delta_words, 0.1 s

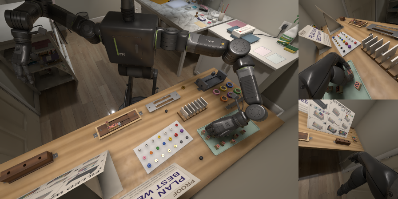R -546 453 494, 0 100 0, -15 0 -99, 96, tips 15 -12 123, 21 106 124, 4 106 125, -13 107 122, -28 104 102. L 323 664 299, -13 97 21, 92 4 38, 5, tips 15 -32 124, 16 -61 126, 6 -43 74, -10 -40 66, -21 -39 59. Base. Camera 694, 0 81 59, 100 0 0

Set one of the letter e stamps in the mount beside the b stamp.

R right 0t500500500i500500500r500500500 L right 0 close 4t500497499i500505498m500500500r500500500l500500499 B500500500
